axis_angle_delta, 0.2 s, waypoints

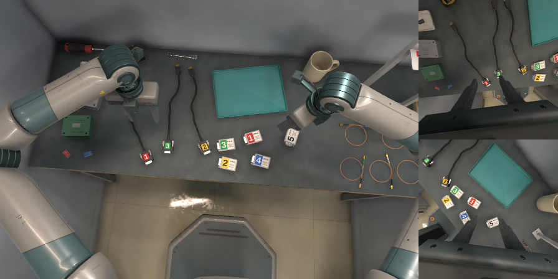R 579 -145 948, 8 13 -99, 69 -72 -4, 63. L 550 296 961, -10 0 -99, 4 -100 0, 63. Camera 286 81 1771, 25 2 -97, 8 -100 0

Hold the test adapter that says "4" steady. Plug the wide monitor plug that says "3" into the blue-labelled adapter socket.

right position: -3.1 1.9 -1.9; rotation: 0.15 -0.12 0.98 10.7; gripper: 6.0
left position: -1.7 -1.6 -3.2; rotation: -0.09 1.00 0.00 1.6; gripper: 6.0
